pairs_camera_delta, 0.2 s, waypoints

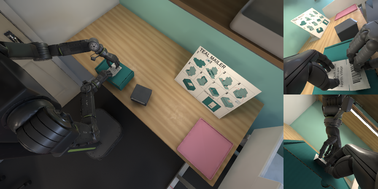R -237 -148 954, 40 -25 88, 45 -79 -42, 0, tips 14 35 104, 17 43 105, 3 44 103, -11 43 101, -23 43 92. L -205 -202 972, 1 49 87, -99 -14 9, 26, tips 13 -20 104, 18 -59 105, 4 -59 105, -11 -59 102, -23 -61 92. Base. Camera 1736, 1 -34 -94

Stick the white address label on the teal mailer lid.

R: position x=+0 y=+0 z=+0 rotation rx=+0.1 ry=-0.1 rz=+0.2 thumb thumb_x=+1 thumb_y=+2 thumb_z=-1 index index_x=+0 index_y=-2 index_z=-1 ring ring_x=+1 ring_y=-1 ring_z=-1 little little_x=+0 little_y=+0 little_z=+0 | L: position x=+0 y=+4 z=+10 rotation rx=+0.4 ry=-0.1 rz=+0.0 grip=+1 thumb thumb_x=+0 thumb_y=+0 thumb_z=+0 index index_x=+0 index_y=+0 index_z=+0 middle middle_x=+0 middle_y=+1 middle_z=+0 little little_x=+0 little_y=+0 little_z=+0 | base forward=+0 left=+0 turn_left=+0.0
